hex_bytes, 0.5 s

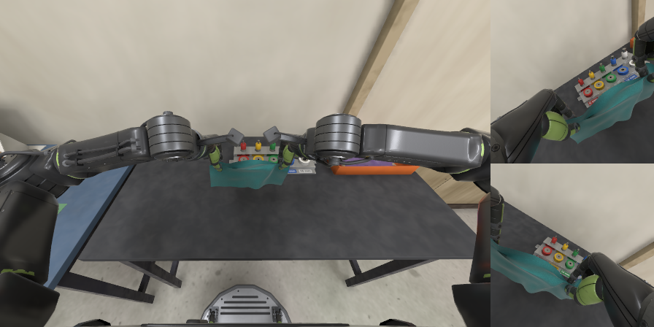R 107 350 334, -15 99 6, 0 -6 100, 0, tips 16 40 123, 18 55 124, 7 45 62, -10 43 56, -22 42 51. L -75 350 332, 15 99 6, -3 6 -100, 0, tips 15 -37 125, 16 -53 126, 6 -45 63, -11 -43 56, -22 -42 51. Base. Head 0 46. Camera 1397, 0 72 69, 100 0 0

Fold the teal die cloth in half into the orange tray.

7B58577387CA8047D8FFC8008008008008008008008008008008008008008008008827B674D83F7F77D2FEE800800800800800800800800800800800800800800800800800800800800
